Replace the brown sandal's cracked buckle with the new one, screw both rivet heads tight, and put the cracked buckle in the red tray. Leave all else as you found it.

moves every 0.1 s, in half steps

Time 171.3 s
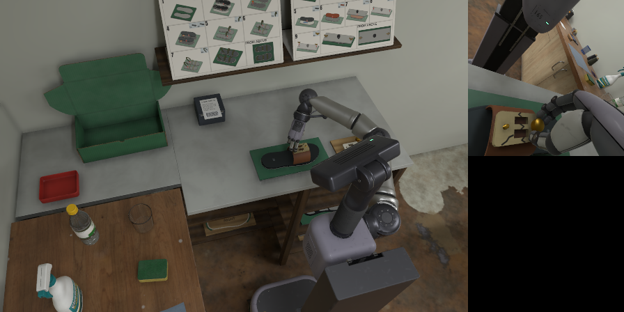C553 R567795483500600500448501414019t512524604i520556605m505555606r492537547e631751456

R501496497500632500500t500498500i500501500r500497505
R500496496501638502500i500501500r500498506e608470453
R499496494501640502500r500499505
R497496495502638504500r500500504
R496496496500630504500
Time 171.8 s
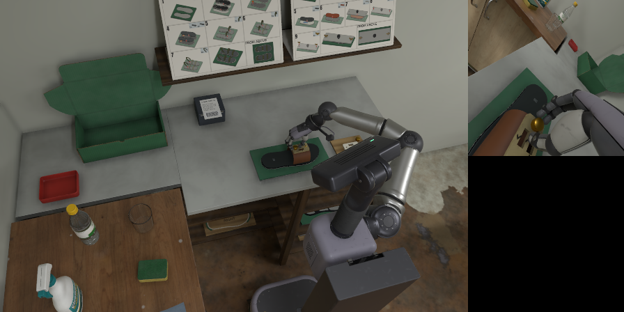C553 R568795483502600501400502498022t512522604i520557605m505556606r492534554e652743446

R495498494500620504500
R495498494499614503500
R497498495501612502500
R499496498501614502500
R500496500501620502500e339384406
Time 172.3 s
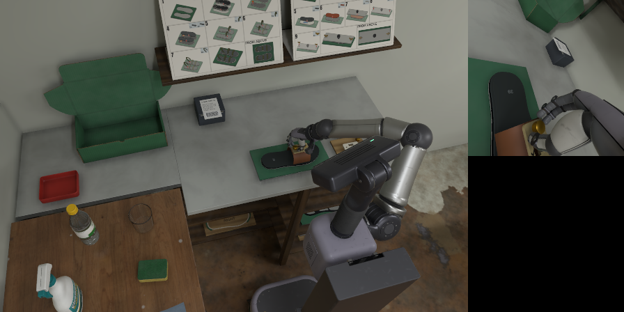C553 R567795482501600500434501575022t512522604i520557605m505556606r492534555e639716431

R501496502501628502500
R501498502503634501500e340458434
R498498501503638501500
R496498500502640499500
R495500498500640500500e391530505
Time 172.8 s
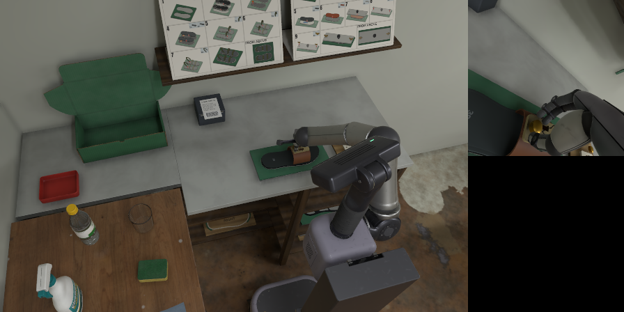C553 R568794483500600500526500596022t512522604i520557605m505556606r492534555e607707418

R495502498500640500500e412544530
R496502497500640500500e438556555
R498502496500638500500
R499502498500636500500e452570560
R498500496499622498500
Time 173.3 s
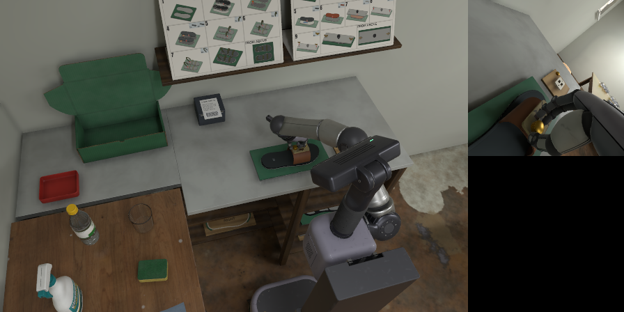C553 R567794483499600501597500525022t512522604i520557605m505556606r492534555e591718427

R498500496499602498500
R501500497499566498500
R501500497500534500500
hold
hold
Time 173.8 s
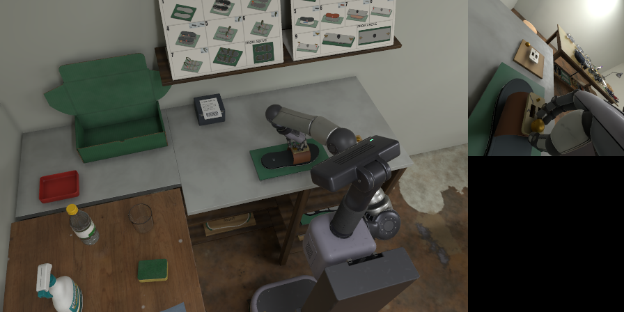C553 R567795483500600500597500477022t512522604i520557605m505556606r492534555e588726433

hold
hold
R500498500500498500500t500504500i500495500m500494499
hold
R500498500500498500500t500504500i500495500
R499500498500496500500t500504500i500496500m500500499
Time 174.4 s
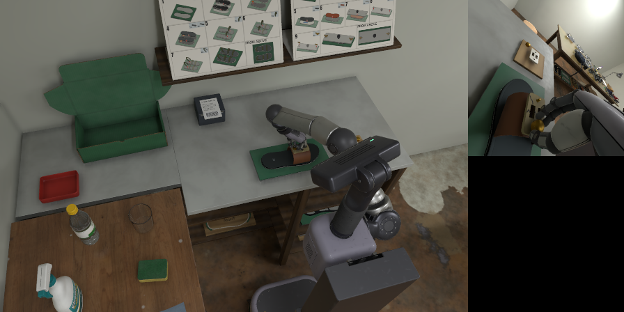C553 R567794483500600500598500478014t512526604i520552606m505552605r492534555e588726433

Rt501502499i499498499m500498499
R499500498500490500500t501506498i499497499m500496499r500500498
R499498498500468500500
R499498498500440500500t500506499i499496499m500495499r500500497e515468477
R499498498500406500500
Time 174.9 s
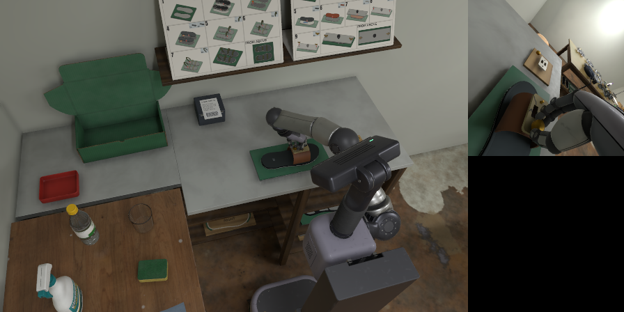C553 R567795483500600500600500501012t513527604i520551605m505551605r492534553e588723430

R499498498500382500500r500500498e544438458
R501498497500368500500t500507498i500496499r500500498
R501498497500362500500t500509497m500496498r500500498e577440462
R501498497500360500500t500510497i500496499m500495498r500500498
R499498498500360500500r500500498e603462482
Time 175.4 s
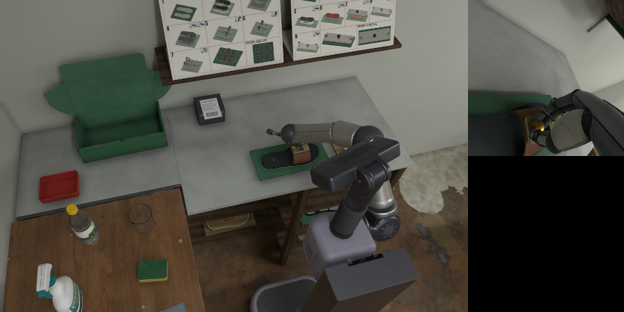C553 R567795483500600500553500585011t513527604i520550605m506550605r492534550e601710422

R499498498500362500500r500500498
R499498498501362502500r500501498e628492515
R501498497501366502500
R501500497501370502500e651544552
R499500498500378500500e657580569
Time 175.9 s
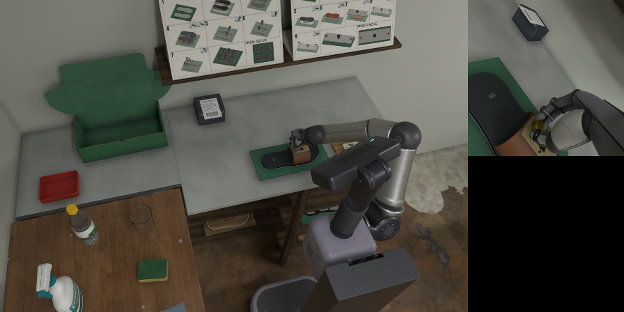C553 R567795482500600500457501590011t513527604i520551605m506551605r492535548e628710426

R500500500500386500500r499501499
R500500500500390500500
R501498502501390502500
R500498500501388502500
R501498502501380502500
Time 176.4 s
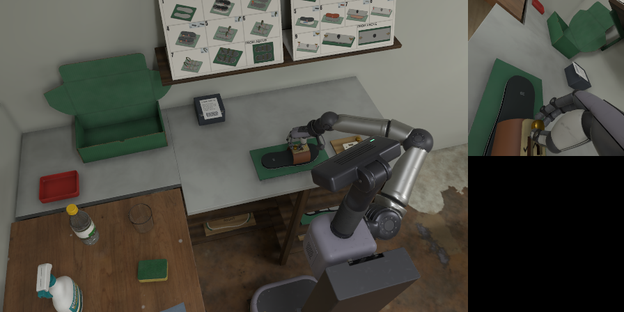C553 R567795483501600499404501529011t513528604i520551605m506551605r491536547e652734441

R501498502503372501500
R500498500501364502500
R499500498501360502500e424554553
R497500499501358502500
R497500499500358500500
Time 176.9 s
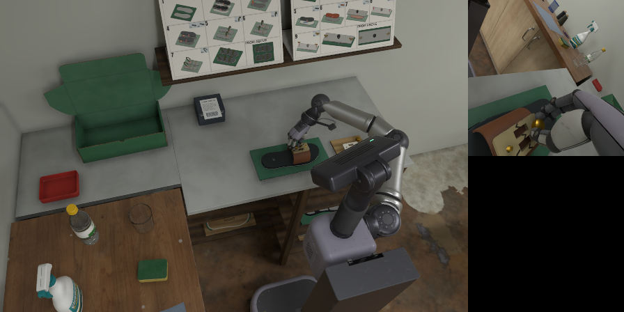C553 R568795483500600500424500435010t513528604i521551605m506552606r491536547e642749452

R497500499500372500500
R496498497500390500500t499507497i499495498m499494497
R498498496500426500500
R499498498500460500500
R499498498t498507498i499496499m500495498
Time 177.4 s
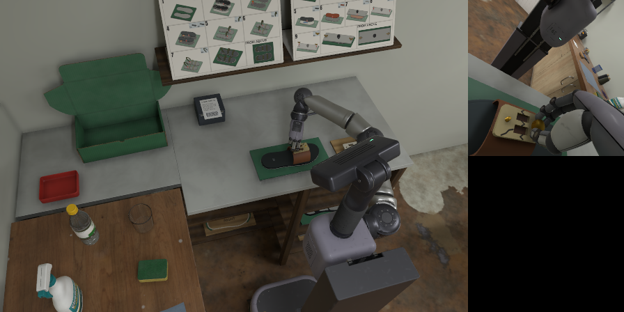C553 R567795483499600500477499403010t513528603i520551605m505551605r491536547e623752456

Rt498505499i499498500m500497499
hold
Ri499497499
Rt499503499i500498499m500497499
Rt500501500i500499500m500499500
Rt500499500i500501500m500501500
R499498498500504500500t500498500i500503500m500502500
R499498498500514500500t500496500i500504500m500504500e513506503
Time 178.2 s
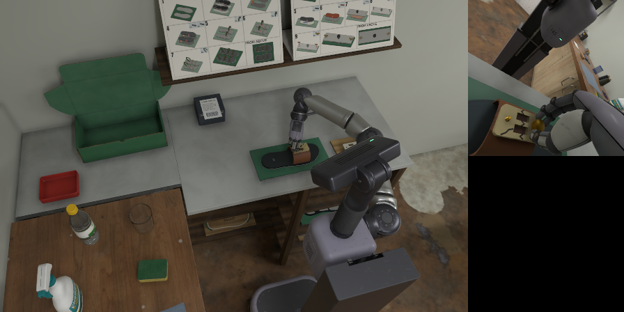C553 R567794483499600500476500403015t512526604i520553605m505553606r491536547e623752456

R499498498500538500500i500503500
R499498498500568500500t500499500i500503500r500500501
R501498497502600499500t500499500r500499504
R503496496500622500500
R500496496500634500500r500499504e615476461
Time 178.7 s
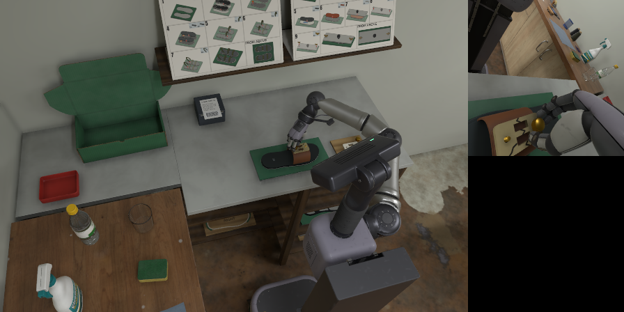C553 R568795483501600501424501435021t512523604i520557605m505556606r491535550e637750454

R500496496498638501500r501499504
R497496495499640503500t500499501r501499504
R497496495499638503500r500499504
R495496494502628504500t500499500
R496498496502618504500r500500501
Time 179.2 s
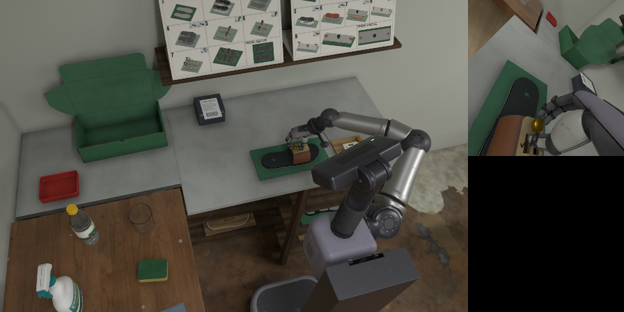C553 R567794483501600500405501530022t512522605i520557605m505556606r491534555e653738443

R496498496501612502500
R498498496499612503500
R499496498499616503500e362368410
R500496500501622502500
R500496500502630499500
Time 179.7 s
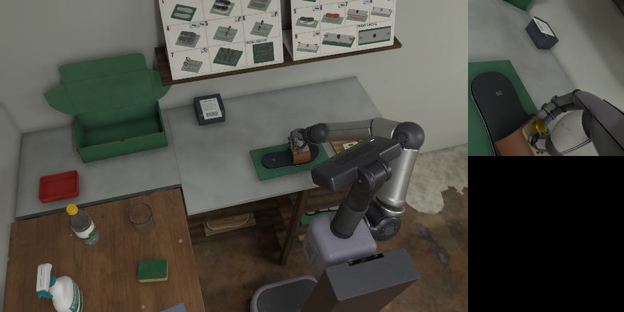C553 R567794482500600499460501592022t512522604i520557605m505556606r492534555e631710426

R498498501502636499500e341464436
R498498501503638501500
R497500499503640501500e379516486
R497500499500640500500e398534510
R495500498500640500500e424548540
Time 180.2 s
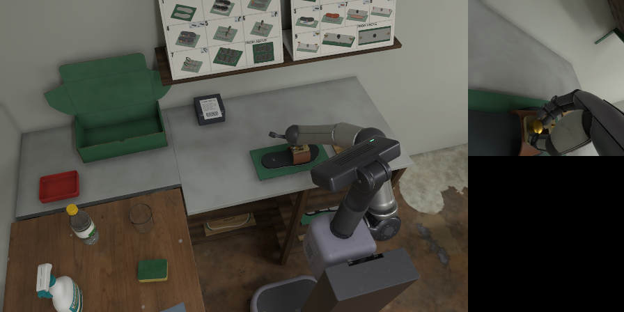C553 R567794483500600500559500581022t512522604i520557605m505556606r492534555e601708418

R495500498500638500500e438558555
R496502497499638498500
R499502498497634499500e450568556
R498502496499618498500
R499500498499596498500
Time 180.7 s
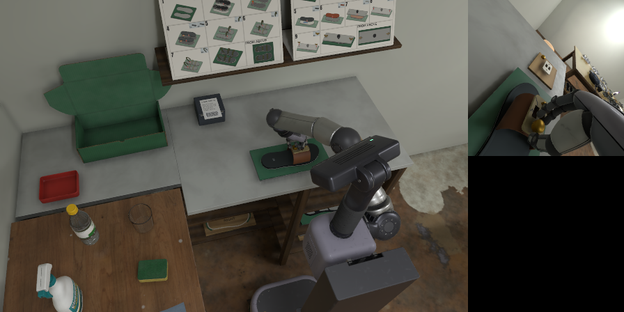C553 R567794483500600500600500496022t512522604i520557605m505556606r492534555e589721430

R501500497500560500500
R501498497500528500500
hold
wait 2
Ri500499500m500498499
Rt500504500i500494500m500494499
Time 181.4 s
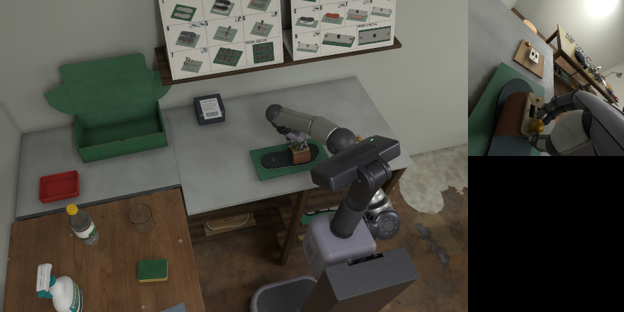C553 R567794483500600500597500478022t512522604i520557605m505556606r492534555e588726433

R499500498500498500500
Rt500504500i500495500m500496500
R499498498500496500500t500504500m500501500
R499498498t500501500m500499500
R499498498500490500500t501505499i499496499m500497499r500500499
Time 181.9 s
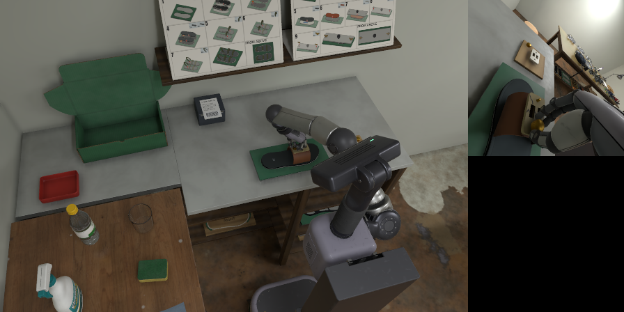C553 R567794483500600500598500479013t512526604i521552606m505552605r492534555e588725432

R499500498500468500500t501508498i499494498m500494498r500500497e510484488
R499498498500440500500t501506498i499495498m500496498
R499498498500408500500t500507498i499494498m500495498e542454477
R499498498502382499500i499495499m500496499r500500498e559442471
R499498498501368502500r500500498
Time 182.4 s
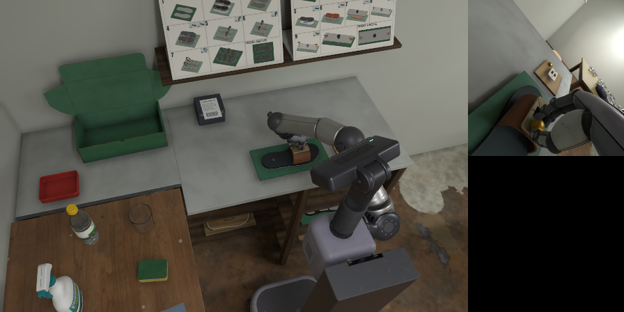C553 R567795483500600500596500527011t513527604i520550605m505550605r492534552e593718429

R499498498501362502500t500509498m500496499r500500498e581442466
R500498496500360500500t501510497i499495498m500495498r500500498
R500498496500360500500r500500498e606464483
R500498496500360500500t500509497i499496498m500496498r500500498
R501498497500362500500t500508498i499496499m500497499r500501498e630498514
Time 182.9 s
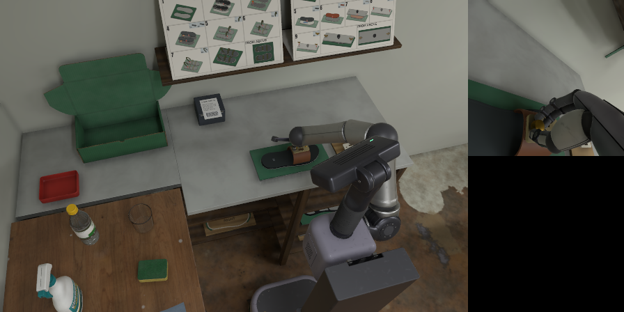C553 R567795483500600500525500597010t513527604i520550605m505550605r492534549e613709424

R501498497500366500500
R499498498501370502500t500510497i499494498m500495498
R500500500501378502500t500509497r500501499
R500500500501386502500t499508497i499495498m500495498
R500500500502390499500t500507498i499496499m500496498
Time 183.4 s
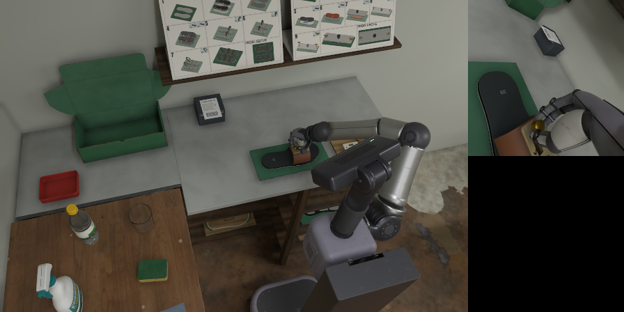C553 R567795482500600499435501576010t512527604i521549605m505550605r492535547e642718432

R501498502502390499500i499497499
R501498502502388499500t501510497i499496499m500495498
R503498501501382502500i499495499r500501500
R500498500501372502500
R500498500499364503500t501510497
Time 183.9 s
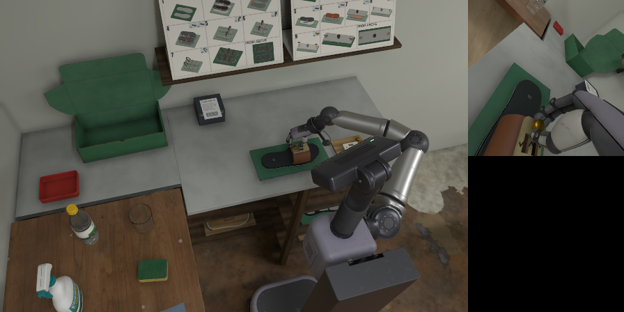C553 R568794483501600500400501502010t512528604i521550606m505551605r492536547e652742445

R498500501500360500500t501508498i498494498e421560557
R497500499500358500500
R497500499500358500500t501507498i498495498
R497500499500372500500t501506498i499495498
R497500499500390500500
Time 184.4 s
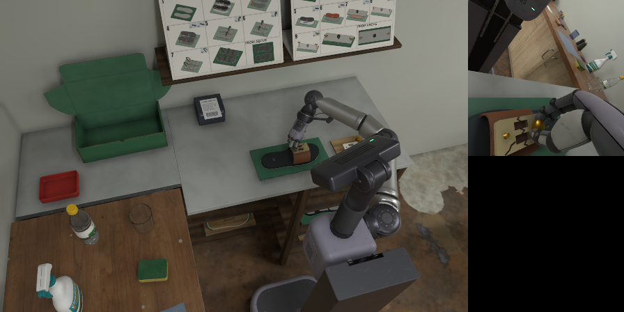C553 R567795483499600500447500415010t512528604i520550606m505551605r492537547e632751455

R496496497499424498500t501507498
R499492498t501509498
R499490498t501510497i499495498m500494497
R499492498502496499500
Rt501509497
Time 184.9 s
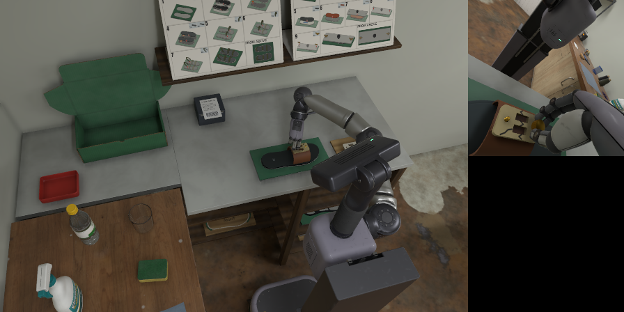C553 R567793483500600499477499403010t513527604i520550605m506550605r492537547e622752456

Ri499496499m499495498
Rt500507498i499497499m499496498
hold
Rm500496499
hold
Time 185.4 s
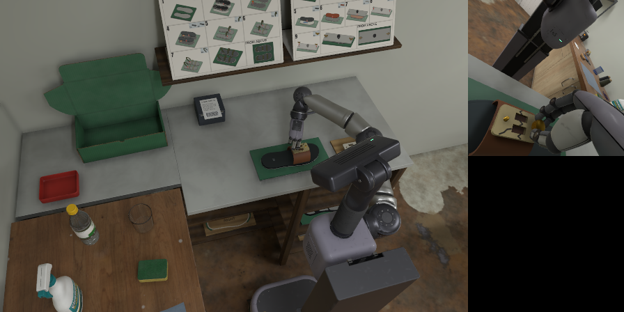C553 R567793483500600500478500402010t513527604i520550605m505550605r492537547e622751456

hold
hold
R498488496
R501474497500504500500
R513452503500520500500
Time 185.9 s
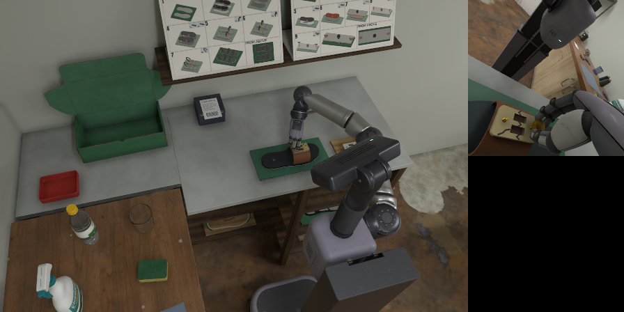C553 R567792483500600500478500403010t512527604i520550605m505550605r492537547e622751456

R532440511500544500500
R569452526500574500500e597484483
R605476541500600500500e636498473
R632498550500614500500
R641508555500620500500t500508498i499496499m500495498
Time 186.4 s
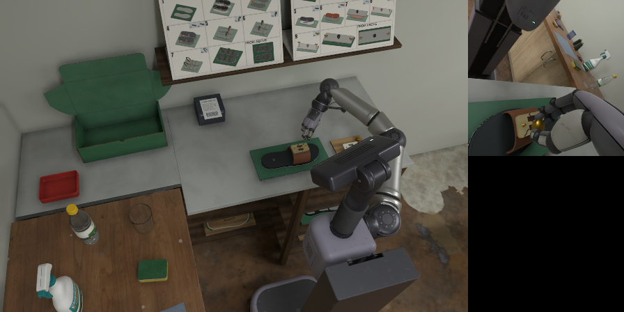C553 R583784490500600500430500429010t512527604i520550605m505550605r492537547e643748452

R638512552500620500500t500509497m500495497
R630512551500620500500t501510497i499495499m500494497
R621518545500620500500
R607528541500622500500
R577550529500622500500e579534430
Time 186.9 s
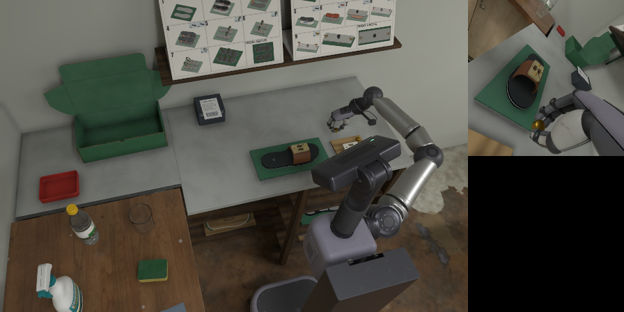C553 R611789501501600500401501512010t512527604i520550606m505550605r492537547e669751436

R545568518501620502500
R517576507503618501500
R503574501503616501500
R496564497503616501500
R495556498501614502500t500509497m500495498
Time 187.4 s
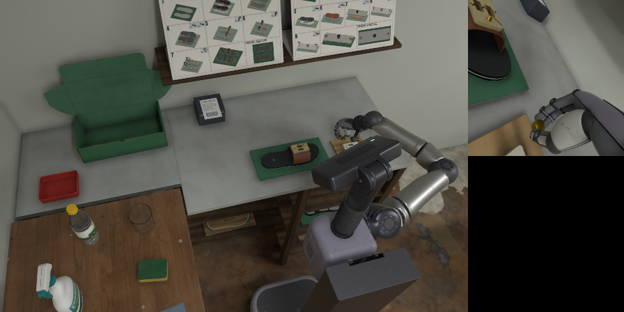C553 R618804503501600499447501585010t513527604i520550606m505550605r492537547e678756427

R496546500503602501500e483488520
R496536502503582501500e478490527
R498526501503554501500
R498518501
R499510498500510500500t501506499i499497499m499496499
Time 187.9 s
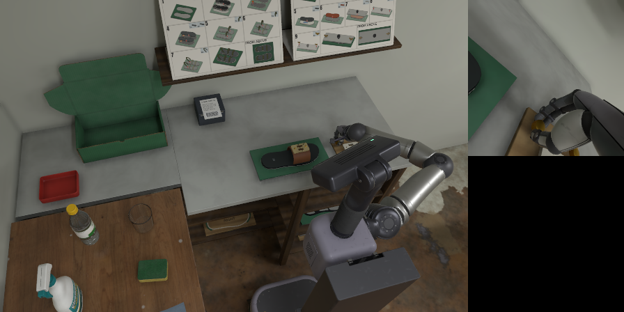C553 R617812503500600500499500600010t512527604i520550606m505550605r492537547e674754431

R499504498
hold
Ri500498499m500497498
Rt500505498r500499501
Rt500505499m501498499
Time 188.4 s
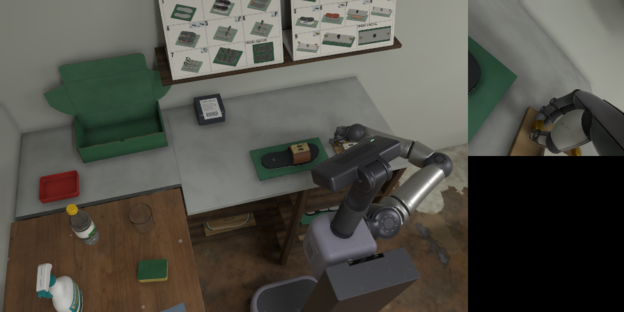C553 R617813503500600500500500600011t513527604i520550605m505550605r492536547e674754432

Rt500503500i500499500m500499500
Rt500501500r500501499
R499498498500502500500t500499500i500501500m499501500r500501499
Rt500497500i499503500m500502500
R497494499t500496500i500504500m500504500
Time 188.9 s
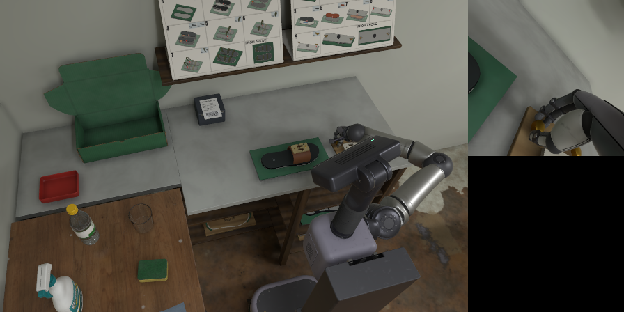C553 R617813503500600500500500600014t512525605i521551605m504551605r492537547e674754432

R497482499502498499500t500494500i500508500m500507500r500499501
R497464499502496499500t500486500i500515500m500514500r500499504
R499438498500492500500t500485500i500517500m500517500
R494412496500488500500r500499505
R482386491500486500500m501507500r500499504
